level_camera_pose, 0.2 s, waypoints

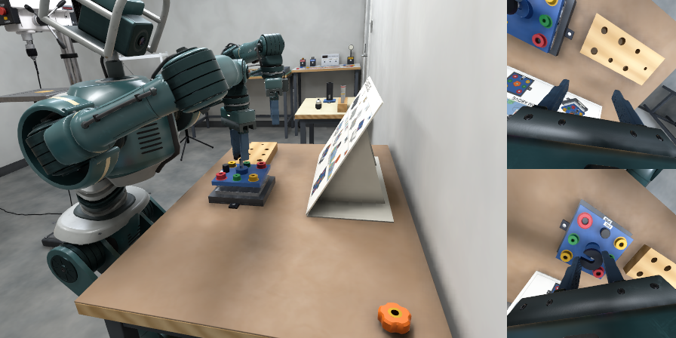R -55 279 821, -1 100 -1, -48 1 87, 38. L 50 227 992, 0 100 0, 0 0 100, 80. Base. Camera 395, -3 37 93, 100 7 0
R486570455499600499452501587038 L512557498500600500500500600080 B500500500

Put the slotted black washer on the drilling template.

R486571456499600499452501587028
